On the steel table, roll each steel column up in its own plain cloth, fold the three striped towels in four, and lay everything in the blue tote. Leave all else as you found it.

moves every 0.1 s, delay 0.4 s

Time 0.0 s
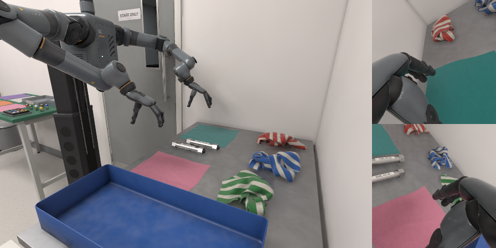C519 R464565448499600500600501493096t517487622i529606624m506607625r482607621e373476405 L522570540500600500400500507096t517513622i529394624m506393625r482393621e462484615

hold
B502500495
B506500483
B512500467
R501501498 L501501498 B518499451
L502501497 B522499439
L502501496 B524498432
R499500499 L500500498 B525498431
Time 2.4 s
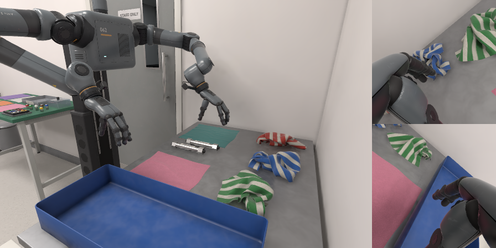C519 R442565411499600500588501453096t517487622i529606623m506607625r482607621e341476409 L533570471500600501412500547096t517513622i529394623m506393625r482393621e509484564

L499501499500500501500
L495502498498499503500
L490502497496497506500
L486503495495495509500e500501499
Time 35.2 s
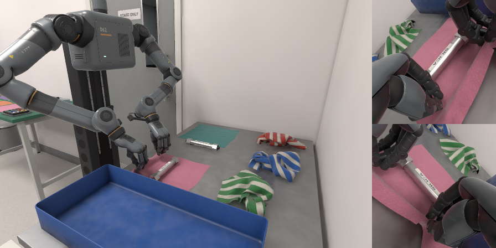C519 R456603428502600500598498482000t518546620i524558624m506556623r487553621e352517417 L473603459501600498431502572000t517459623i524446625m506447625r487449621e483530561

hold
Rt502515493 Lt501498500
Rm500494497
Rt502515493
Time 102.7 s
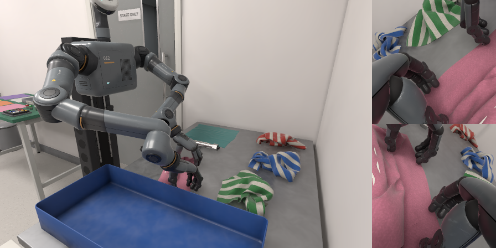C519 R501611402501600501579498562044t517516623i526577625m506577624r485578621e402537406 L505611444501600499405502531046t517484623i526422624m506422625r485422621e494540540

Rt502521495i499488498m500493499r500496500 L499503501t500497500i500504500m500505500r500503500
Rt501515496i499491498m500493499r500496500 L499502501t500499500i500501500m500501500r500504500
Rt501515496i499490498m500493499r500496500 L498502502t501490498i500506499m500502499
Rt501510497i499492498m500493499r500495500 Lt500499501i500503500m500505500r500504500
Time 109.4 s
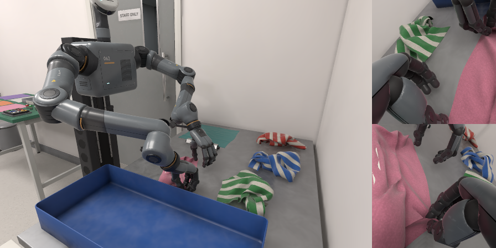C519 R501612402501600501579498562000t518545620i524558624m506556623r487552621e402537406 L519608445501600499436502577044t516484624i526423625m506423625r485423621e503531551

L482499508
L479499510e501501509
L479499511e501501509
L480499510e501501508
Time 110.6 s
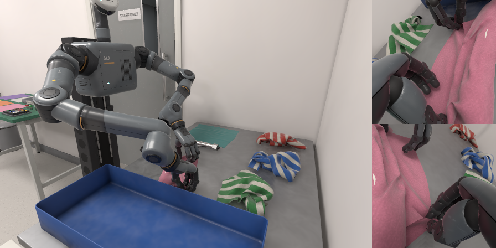C519 R501612402501600501579498562000t518545620i524558624m506556623r487552621e402536405 L502609454501600498436502577044t516484624i526423625m506423625r485423621e503534559

L506500501
hold
hold
hold
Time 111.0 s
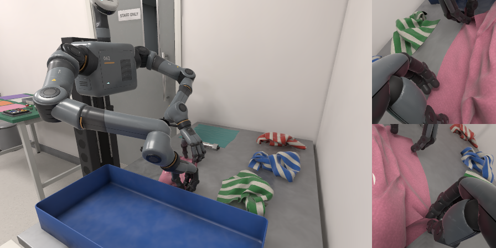C519 R501612402501600501579498562000t518545620i524558624m506556623r487552621e402536406 L510610456501600499436502577044t516484624i526423625m506423625r485423621e504533561

hold
L499502500
L499504499
L499504499
L499504499
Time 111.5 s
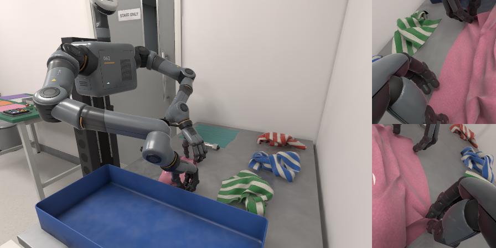C519 R501612402501600501579498562000t518545620i524558624m506556623r487552621e402536406 L510610456501600499436502577044t516484624i526423625m506423625r485423621e504533561

L499504499500500501500t501500500
hold
L500503500
Lt502500500
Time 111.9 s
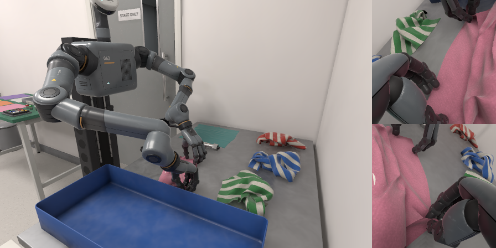C519 R501611402501600501579498562000t518545620i524558624m506556623r487552621e402536406 L510611455501600499436502577045t516484623i526423625m506423625r485423621e503533561

Lt502498500i500502500m500502500r500502500
Lt502492500i500504500r500505500
Lt502484498i499508499m500505499
Lt502478496i499511498m500506498r500504500
Lt501482496i499510498m500507498r500504500
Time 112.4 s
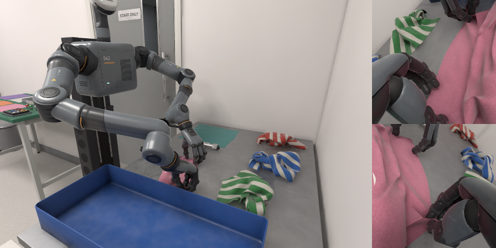C519 R501612402501600501579498562000t518545620i524558624m506556623r487552621e402536406 L509611455500600499436501577044t516484623i526423625m506423625r485423621e503533560

Lt500492498m500505499r500506500
Lt500501501i500502501m500504501r501506500
Lt500506502i500499501m500502501
Lt500507502i500498501r500504500
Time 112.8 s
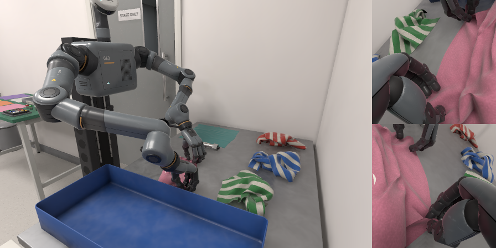C519 R501612402501600501579498562000t518545620i524558624m506556623r487552621e402536406 L509611455500600499436501577020t518467621i525432623m506429623r485428621e503533560

Lr500502500
Lt499507502i500497501m500499501r500498500
Lt499509502i500495501m500497501r499494500
Lt499509502m500496501r499493500
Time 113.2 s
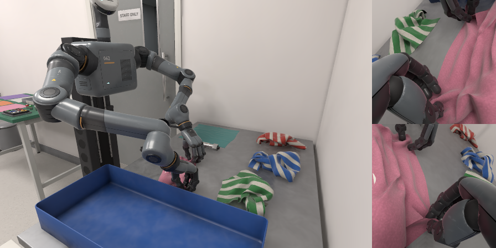C519 R501612402501600501579498562000t518545620i524558624m506556623r487552621e402536406 L509611455501600498436502577016t518466621i525435624m506433624r486435621e503534560

Lt499509501
Lt500508501r500498500
Lt500505501i500502500m500502500r500502500
Lt500497501m500501500r501506500
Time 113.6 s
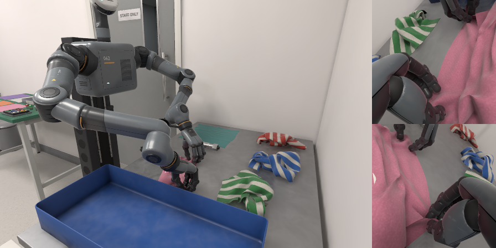C519 R500612402501600501579498562000t518545620i524558624m506556623r487552621e402536406 L509611455500600498436502577025t517472623i526431625m506431624r485431621e503533560

Lt501489498i500505499m500503499
Lt502482496i499508498m500504499
Lt502485496m500504499r500503500
Lt502485496i499508498m500505499
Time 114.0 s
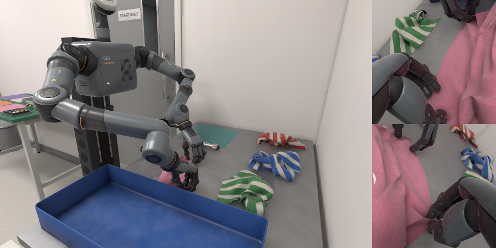C519 R500612402501600501579498562000t518545620i524558624m506556623r487552621e402536406 L509611455500600499436501577029t517476623i526431625m506430625r485430621e503533560

Lt501492498m500504499r500503500
Lt500498500i500502500m500503500r500503500
Lt499502501r500503500
Lt499503502r500503500
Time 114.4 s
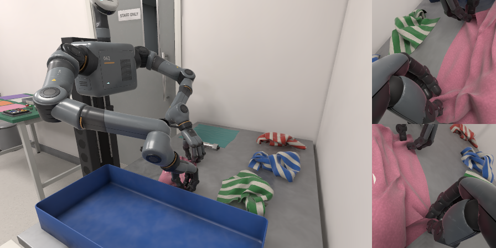C519 R501612402501600501579498562000t518545620i524558624m506556623r487552621e402536406 L509611455500600499436501577005t518458619i525439623m506435623r486436621e503534560

Lt499501501i500501500m500502500
Lt500494498i500505499m500504500r500502500
Lt501490496i499507498m500505499
Lt502487494i499508497m500506498r500502500
Lt502487494i499509497
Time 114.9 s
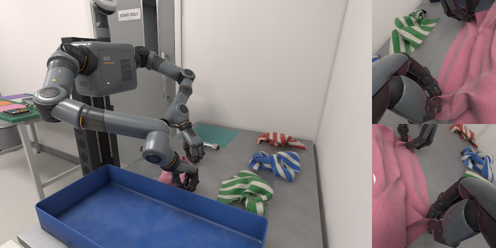C519 R501612402501600501579498562000t518545620i524558624m506556623r487552621e402536406 L509611455500600498436501577002t518458620i525441623m506437623r486440621e503534560

Lt502487494m500504499r500502500
Li499510497
Lt503487495
Lt503486494m500504499r500501500
